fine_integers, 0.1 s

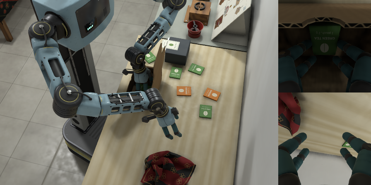R 570 -127 130, 29 23 -93, -62 79 0, 68, tips 19 -42 131, 19 42 131, -19 42 131, -19 -42 131. L 331 42 39, 21 7 -97, -30 95 0, 47, tips 18 31 131, 19 -32 131, -19 -25 130, -19 25 130. Base. Camera 865 -760 1311, -35 48 -80, 84 55 -4
56979,-12692,13016,-9031,26212,1796,6778,1857,-4186,13100,1857,4212,13140,-1857,4177,13122,-1857,-4192,13101,33113,4168,3881,-4488,28839,549,4744,1830,3136,13095,1857,-3229,13139,-1857,-2514,13015,-1857,2509,13014,0,0,0

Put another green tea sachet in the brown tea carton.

56979,-12696,13016,-9033,26216,1792,6821,1857,-4186,13097,1857,4267,13129,-1857,4144,13141,-1857,-4126,13149,33136,4178,3864,-4470,28858,520,3274,1831,2848,13061,1857,-2823,13034,-1857,-2502,13016,-1857,2499,13016,1,4,-1
